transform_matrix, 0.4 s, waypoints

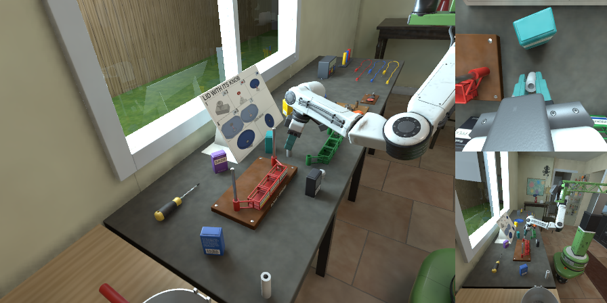R 766 217 53, 27 10 -96, 34 -94 0, 20. Base. Camera 302 997 622, 61 -58 -54, -73 -67 -10
matrix: 0.900 0.340 0.273 0.766 0.325 -0.941 0.100 0.217 0.291 -0.001 -0.957 0.053; gripper: 0.020
base: 0.000 0.000 0.000

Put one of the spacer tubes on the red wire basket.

matrix: 0.902 0.335 0.273 0.766 0.321 -0.942 0.099 0.218 0.290 -0.001 -0.957 0.060; gripper: 0.000
